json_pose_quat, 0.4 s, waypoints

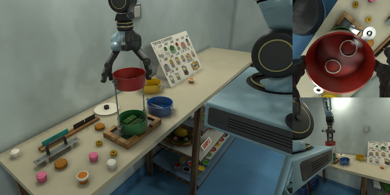R 545 156 265, 0 1 -100, 80 60 0, 126, tips 0 -78 176, 30 96 176, 0 72 178, -30 99 175. Base. Camera -72 759 592, 59 -67 -45, -76 -64 -4
{"arm": {"position": [0.545, 0.156, 0.265], "rotation": [0.004, -0.448, -0.894, -0.003], "gripper": 0.126, "thumb": [0.000, -0.078, 0.176], "index": [0.030, 0.096, 0.176], "middle": [0.000, 0.072, 0.178], "ring": [-0.030, 0.099, 0.175]}, "base": [0.000, 0.000, 0.000]}

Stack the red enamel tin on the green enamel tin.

{"arm": {"position": [0.546, 0.155, 0.163], "gripper": 0.111, "thumb": [0.000, -0.064, 0.178], "middle": [0.000, 0.050, 0.180], "ring": [-0.030, 0.098, 0.175]}}
